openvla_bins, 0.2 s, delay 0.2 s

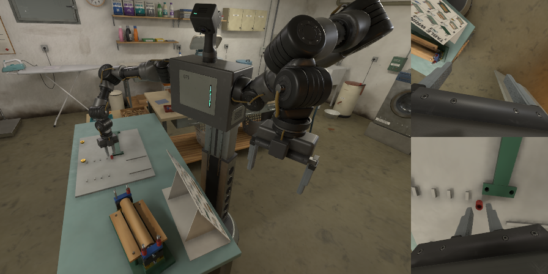R -611 104 1295, -4 86 52, 72 -33 61, 28. L 161 89 468, -5 85 52, 79 35 -51, 110. Base. Camera 1668, 5 -85 -52

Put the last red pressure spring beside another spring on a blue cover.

128 131 130 128 128 128 64 128 128 128 128 128 128 255 128 128 128
